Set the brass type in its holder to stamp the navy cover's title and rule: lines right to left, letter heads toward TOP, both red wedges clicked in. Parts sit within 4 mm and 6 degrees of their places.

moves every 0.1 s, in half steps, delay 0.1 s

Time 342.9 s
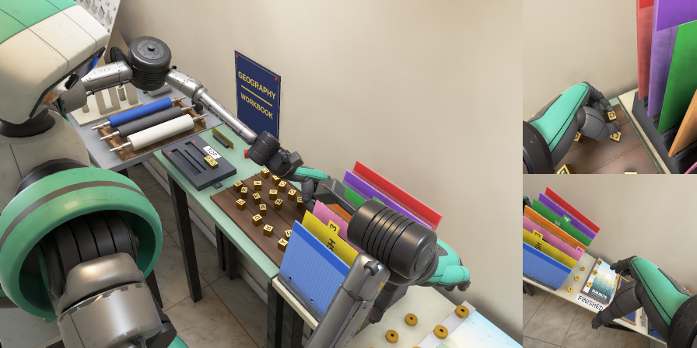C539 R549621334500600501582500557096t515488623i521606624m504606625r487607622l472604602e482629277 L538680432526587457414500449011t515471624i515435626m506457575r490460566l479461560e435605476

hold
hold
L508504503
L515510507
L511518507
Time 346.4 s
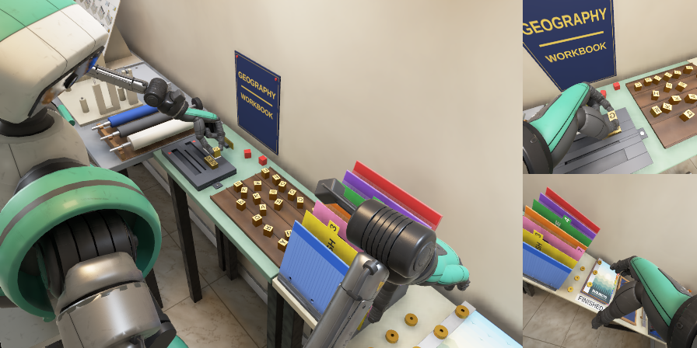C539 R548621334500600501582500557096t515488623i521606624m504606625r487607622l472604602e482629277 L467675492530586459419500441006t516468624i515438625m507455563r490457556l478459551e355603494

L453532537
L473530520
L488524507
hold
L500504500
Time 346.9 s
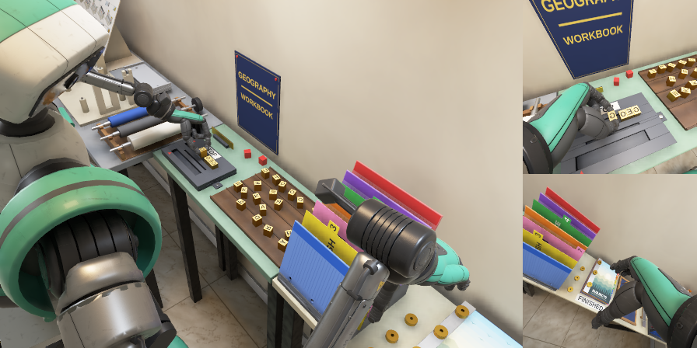C539 R549621334500600501582500557096t515488623i521606624m504606625r487607622l472604602e482629277 L458681499529587459419500441006t516468624i515438625m507455563r490457556l478459551e348605490

hold
L500500500500498500500
hold
hold
L500498500
L504500498
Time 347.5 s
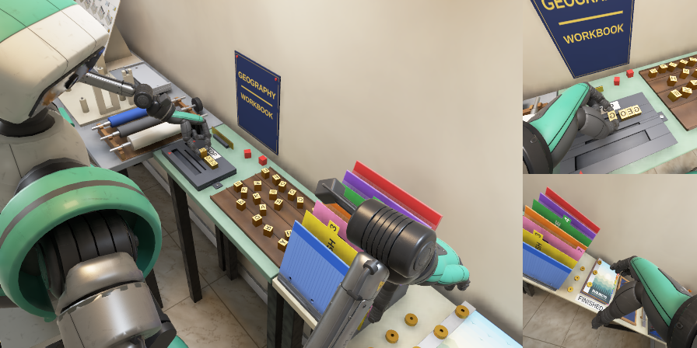C539 R549621334500600501582500557096t515488623i521606624m504606625r487607622l472604602e482629277 L458682499530587460420500440006t516468624i515438625m507455563r490457556l478459551e348605490

L510504493502500498500
L511506491
L506506494
L502506498
L500508500
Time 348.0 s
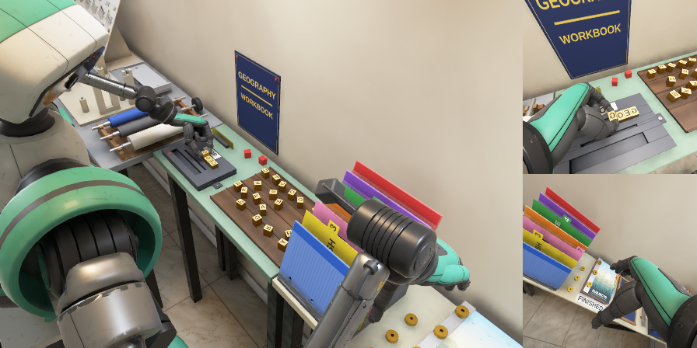C539 R549621334500600501582500557096t515488623i521606624m504606625r487607622l472604602e482629277 L460683498531587460420501440006t516468624i515438625m507455563r490457556l478459551e350605491

L500510500
L502512498
L502510496
Lt500486496l500499500
hold
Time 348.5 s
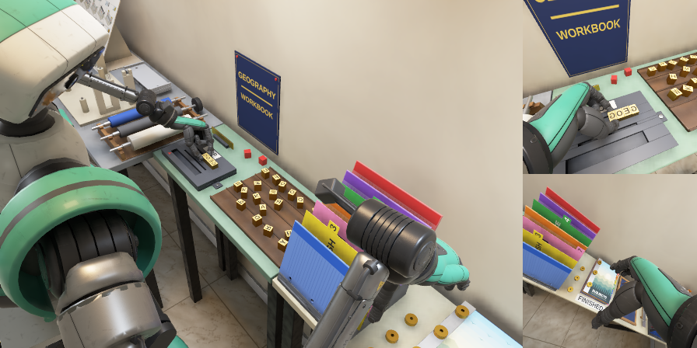C539 R549621334500600501582500557096t515488623i521606624m504606625r487607622l472604602e482629277 L460685497531587460420501440007t516468624i515439625m507455563r490457556l478459551e351605492

hold
L500502500t500493498i501507498
Lt501500500i500501500l500501500
Lt500501500i500499500
Lt500502500i500498500
Lt500502500i500498500
Lt500503500i500497500
Lt500504500i500496500
Lt500504500
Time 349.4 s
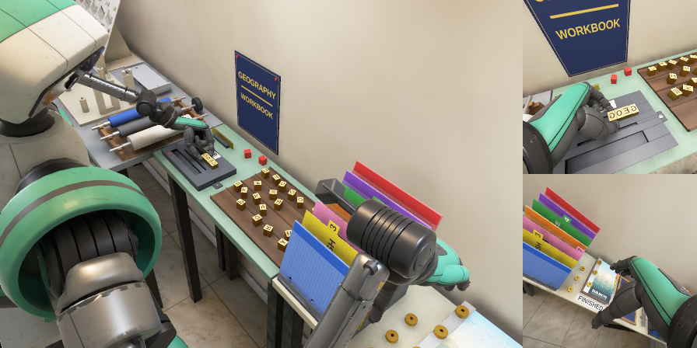C539 R549621334500600501582500557096t515488623i521606624m504606625r487607622l472604602e482629277 L460686497531587460420501440011t516471624i515435626m507455563r490457555l478459551e351605492

L500500500
Li499498500
L500496500t499502500
L500486500
L504474496t499498500i500502500m499501511r500503511l501502509
L513464487502498502500t500492498i501508498m500501510r500503509l501502508
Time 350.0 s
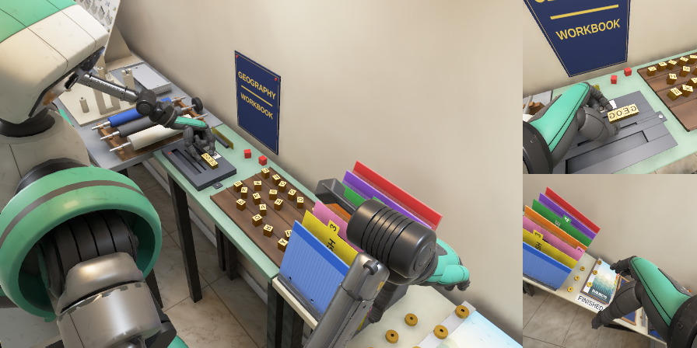C539 R549621334500600501582500557096t515488623i521606624m504606625r487607622l472604602e482629277 L460685497530587460420501440017t515475624i515432625m507455563r490457555l478459551e351605492

L526464472506496506500t500498500i501503500m500501509r500502509l501501507
L545470457511492507500t500498500i500502500r500500503
L564480437515486511500t501495499i501505499m500500499r500500499l501500499
L579490422517482515500t500501500i500501500m500500501r500500501l501500500
L588494414519480517500t500501501i500498501r500500501l500500501
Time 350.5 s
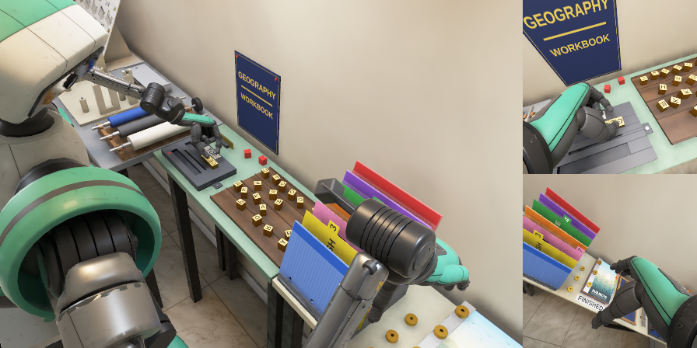C539 R548621334500600501582500557096t515488623i521606624m504606625r487607622l472604602e482629277 L468678489528590467423500436009t515470624i515437625m507457573r490460566l479461559e356604494

L592496409519480517500i499496501r500500501l500500501e660500525
L592496409517480519500e675496508
L590496411517480519500e685498483
L590498409518480521500e684502461
L590500409518480521500e678504437
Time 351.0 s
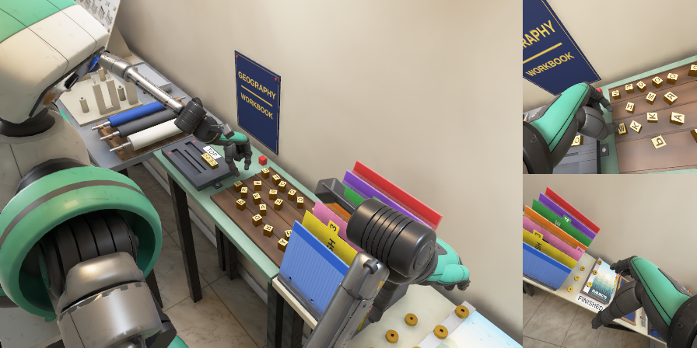C539 R549621334500600500582500557096t515488623i521606624m504606625r487607622l472604602e482629277 L490677468517598486435500424010t515471625i515435625m507457574r490460566l479461560e395604498

L584504414516482521500e657508423
L573508425511484517500e627512419
L554516442509488513500e591514429
L535514461507492508500
L519512479
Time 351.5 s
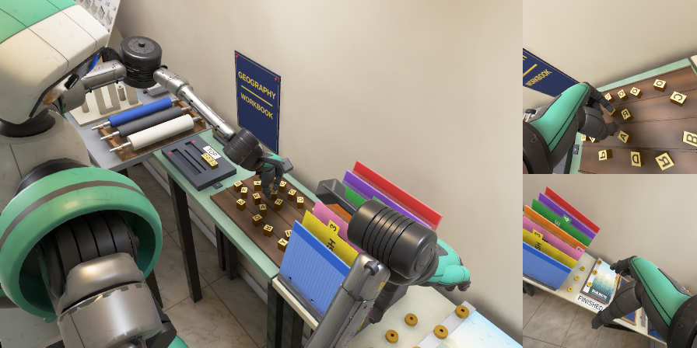C539 R549621334500600500582500557096t515488623i521606624m504606625r487607622l472604602e482629277 L509679448502600499448500415010t515471625i515435625m507457574r490460566l479461560e431607480

L508506493500500502500
hold
L500498500500500500500
hold
hold
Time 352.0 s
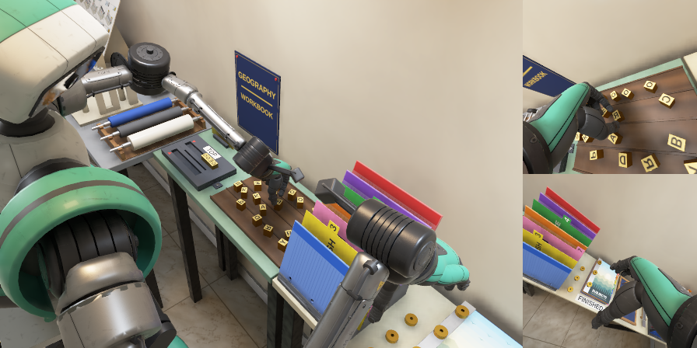C539 R549621334500600501582500557096t515488623i521606624m504606625r487607622l472604602e482629277 L511681446500600500449500414010t515471625i515435625m507457574r490460566l479461560e435608476

L502506506
L505512510500498500500
L503518508
L502518502
L500518500
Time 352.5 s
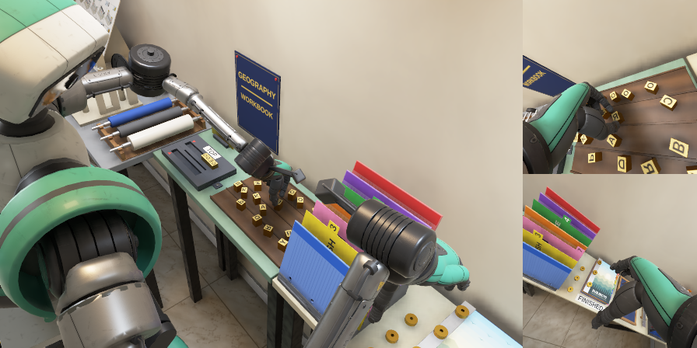C539 R549621334500600501582500557096t515488623i521606624m504606625r487607622l472604602e482629277 L512683447500600500450500414010t515471625i515435625m507457574r490460566l479461560e435609476

L500516498t500496500i500503500
Lt500493500i501505500
hold
Lt500497499i500503499
Lt501492497i501508497m500500498r500500498l500500499
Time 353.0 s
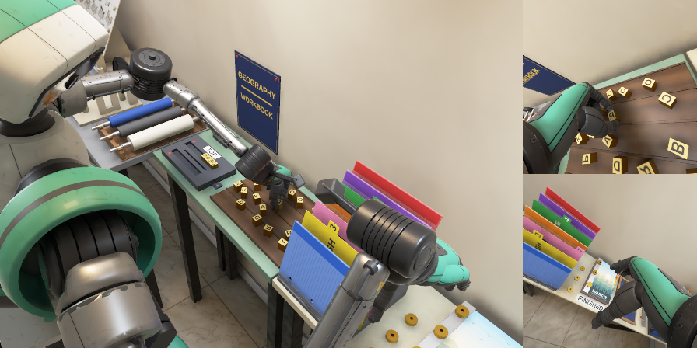C539 R549621334500600501582500557096t515488623i521606624m504606625r487607622l472604602e482629277 L512686447500600500450500414007t515469625i516437626m507457574r490460566l479461560e435611476

Lt501487495i502513495m500500497r500500497l500500497
Lt501485495i502514495m500500497r500500497l501500497
L500490500m500500497r500500497
L498478502i502513496m500500497r500500497l501499498
L496464504m500500497r500500497l500500498
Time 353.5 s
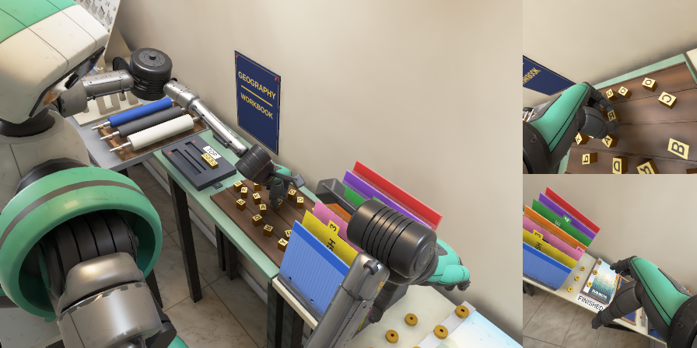C539 R549621334500600501582500557096t515488623i521606624m504606625r487607622l472604602e482629277 L512685447500600500450500414005t515468624i515438625m507457571r490460563l479461557e435611476

L491456509500502500500m500500497r500500497l500500498e487472517
L476456524500506500500m500500497r500500497l500500498e470466532
L457460543500510500500
L434474565500514502500t502486496m500500497r500499498l500499498
L417486580500516502500e397480569
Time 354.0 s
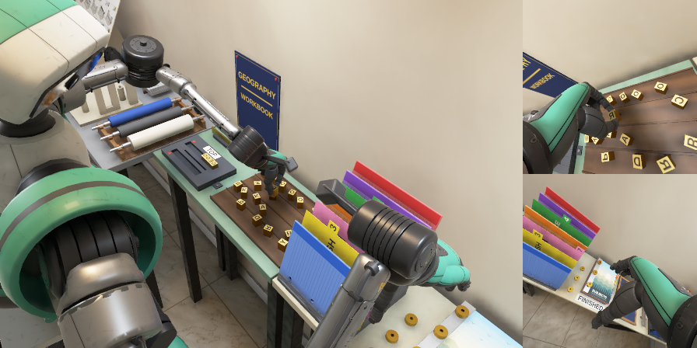C539 R549621334500600501582500557096t515488623i521606624m504606625r487607622l472604602e482629277 L508676451500600500446500416005t515468624i516438625m507456567r490460559l479460553e429605482

L406496591500518500500e376482567
L404498593498520500500m500499498r499499499l500499499e362484558
L402498593498520502500e353488544
L402500593500520502500e350494529
L402498593500520500500r500499499e348500511
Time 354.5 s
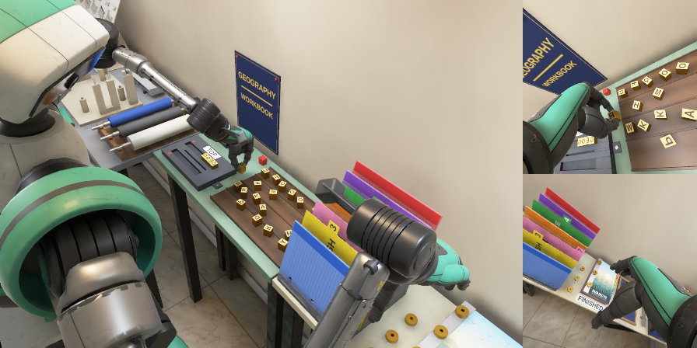C539 R549621334500600501582500557096t515488623i521606624m504606625r487607622l472604602e482629277 L485674473500600500433500425006t516467624i516438625m507456563r490459557l478459552e398600497

L404500593500520500500e345502497
L410504589500518500500
L419516578500516502500
L438526559500512502500
L459532541500508502500
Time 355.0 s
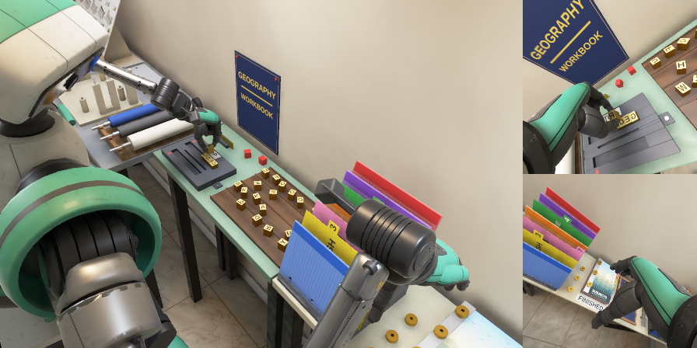C539 R548621334500600501582500557096t515488623i521606624m504606625r487607622l472604602e482629277 L462675496500600500422500437006t516467624i516438625m507455563r490458556l478459551e362602496

L479530522
L491524509
L498514500500500500500
hold
hold
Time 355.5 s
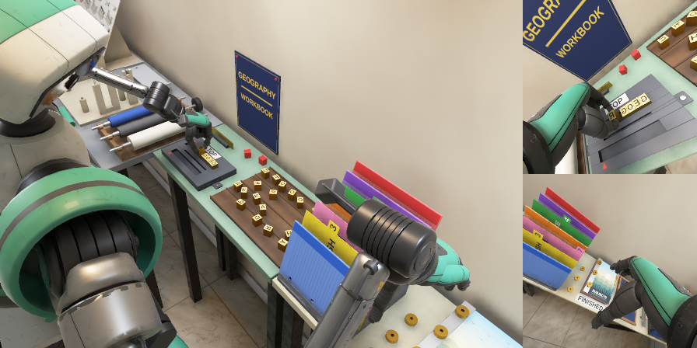C539 R549621334500600501582500557096t515488623i521606624m504606625r487607622l472604602e482629277 L456682501499600500420499440006t516467624i516438625m507455563r490458556l478459551e357604494

hold
L504502496500498500500
L506504494498496498500
L506506496
L502504498500498500500
L500506500
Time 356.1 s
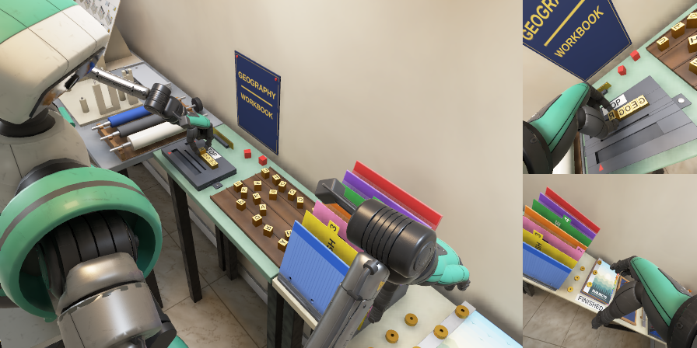C539 R549621334500600501582500557096t515488623i521606624m504606625r487607622l472604602e482629277 L457682500500600500421499439006t516467624i516438625m507455563r490458556l478459551e358604495

L498510498
L500512498
L502512496
L502508498
hold
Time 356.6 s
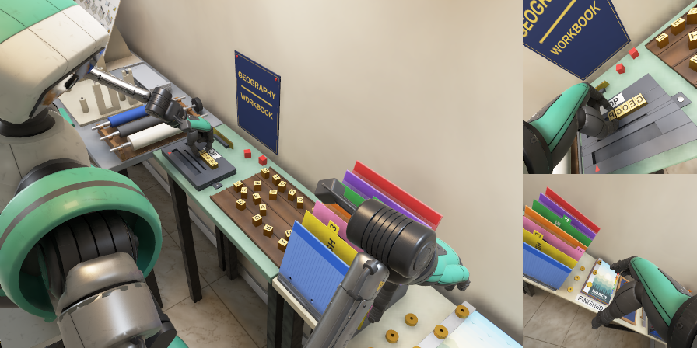C539 R549621334500600501582500557096t515488623i521606624m504606625r487607622l472604602e482629277 L457685500499600500421499439006t516467624i516438625m507455563r490458556l478459551e359604495

hold
Lt501493498i501507498
Lt500501500i500501500
Li500499500
Lt500501500i500498500
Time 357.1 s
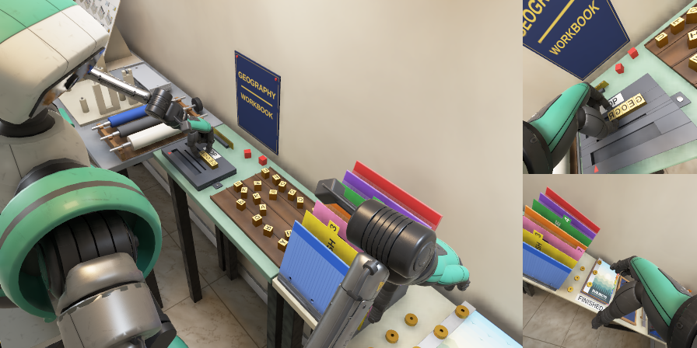C539 R549621334500600501582500557096t515488623i521606624m504606625r487607622l472604602e482629277 L458685500499600500421500439008t515469624i515437625m507455563r490458556l478459551e359604495

Lt500502500i500498500
Lt500503500i500497500
Li500497500
Li500497500
Li500497500
hold
